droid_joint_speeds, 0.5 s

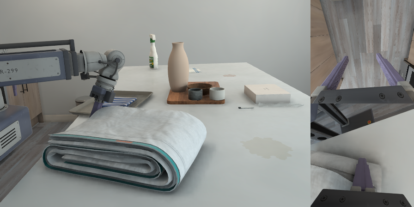R joints 63 5 5 0 -114 47, 193 -447 40, -18 37 -91, 91 -28 -30, 0. L joints 0 158 184 0 -90 0, 793 170 19, 0 0 -100, 0 100 0, 80. Torso joints 682. Camera -729 -712 377, 96 5 -28, 4 -100 -4

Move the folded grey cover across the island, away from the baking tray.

[0.44, -0.001, -0.001, 0.01, 0.02, -0.49, 1.00, 0.00, 0.000, 0.000, 0.00, 0.00, 0.00, 0.00, 0.000]
